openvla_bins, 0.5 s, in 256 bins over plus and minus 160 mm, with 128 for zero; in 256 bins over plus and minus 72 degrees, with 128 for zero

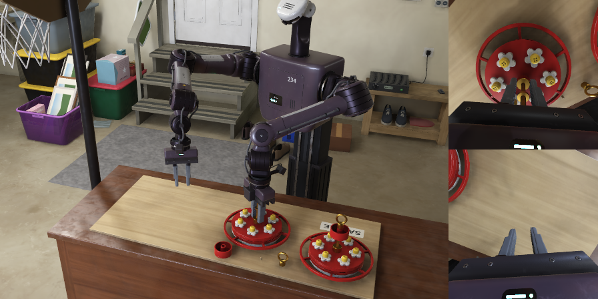R -144 112 1618, 2 96 27, -99 6 -13, 28. L 107 213 1500, -1 89 46, 49 41 -77, 25. Base. Camera 954, 1 -89 -46

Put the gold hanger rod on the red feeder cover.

128 128 128 128 128 128 64 128 128 128 127 222 177 0 128 128 128
